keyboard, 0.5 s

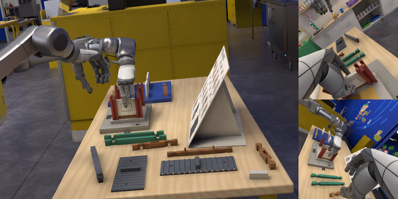R -206 296 1285, 15 96 23, 53 -28 80, 40, tips 14 23 134, 25 79 135, 6 79 136, -11 80 131. L -141 454 1589, -1 100 -4, -1 4 100, 12, tips 15 -31 134, 17 -70 135, 7 -48 71, -11 -45 65. Base. Camera 536, -3 27 96, 99 11 0

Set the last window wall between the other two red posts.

R> x1 L> d6 r52 w27 q6 z7 index 0 -1 0 middle 0 0 4 ring 0 1 3
